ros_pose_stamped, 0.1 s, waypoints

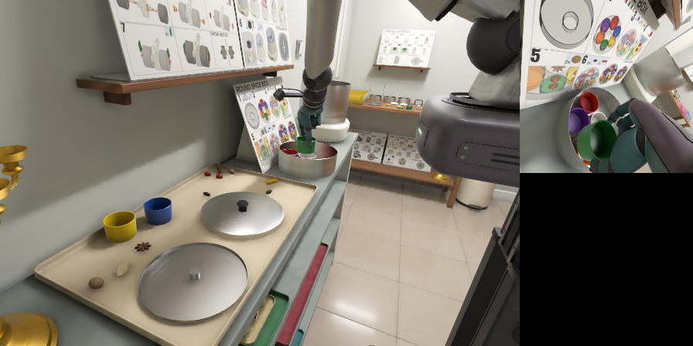R 445 -279 126, -15 -8 -99, 51 -86 0, 39, tips 15 9 124, 15 81 125, 6 45 63, -10 43 56, -22 42 51. Base. Camera 199 620 400, 38 -84 -40, -90 -43 4
pose: {position: {x: 0.4446, y: -0.2788, z: 0.1260}, orientation: {x: 0.962, y: 0.261, z: -0.083, w: 0.021}}
gripper: {position: 0.0385}
thumb: {thumb_x: 0.0147, thumb_y: 0.0093, thumb_z: 0.1243}
index: {index_x: 0.0148, index_y: 0.0805, index_z: 0.1254}
middle: {middle_x: 0.0064, middle_y: 0.0451, middle_z: 0.0629}
ring: {ring_x: -0.0099, ring_y: 0.0426, ring_z: 0.0557}
little: {little_x: -0.0219, little_y: 0.0422, little_z: 0.0509}
base: {forward: 0.0000, left: 0.0000, turn_left: 0.000}

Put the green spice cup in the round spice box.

pose: {position: {x: 0.3921, y: -0.3502, z: 0.1220}, orientation: {x: 0.987, y: 0.139, z: -0.086, w: 0.014}}
gripper: {position: 0.0232}
thumb: {thumb_x: 0.0151, thumb_y: 0.0242, thumb_z: 0.1236}
index: {index_x: 0.0161, index_y: 0.0661, index_z: 0.1235}
middle: {middle_x: 0.0064, middle_y: 0.0439, middle_z: 0.0633}
ring: {ring_x: -0.0100, ring_y: 0.0428, ring_z: 0.0556}
little: {little_x: -0.0213, little_y: 0.0418, little_z: 0.0512}
base: {forward: -0.0001, left: 0.0000, turn_left: 0.000}
